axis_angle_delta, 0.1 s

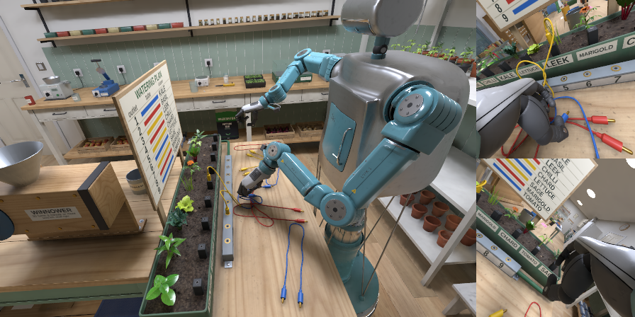R 444 -332 175, 36 0 -93, 93 0 36, 12, tips 17 28 106, 18 66 108, 6 44 74. L 446 14 34, 4 -27 -96, -87 -48 10, 12, tips 17 -28 107, 17 -66 108, 6 -44 74. Base. Camera 479 717 652, 1 -84 -54, -100 3 -7

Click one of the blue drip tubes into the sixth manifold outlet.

right gripper: 1.2; thumb: 0.0 -0.1 0.1; index: 0.0 0.0 0.0; middle: 0.0 0.0 0.0
left position: 0.1 0.7 3.0; rotation: 0.12 0.91 -0.40 1.9; gripper: 1.2; thumb: 0.0 0.0 0.0; index: 0.0 0.0 0.0; middle: 0.0 0.0 0.1
base: 0.0 0.0 0.0
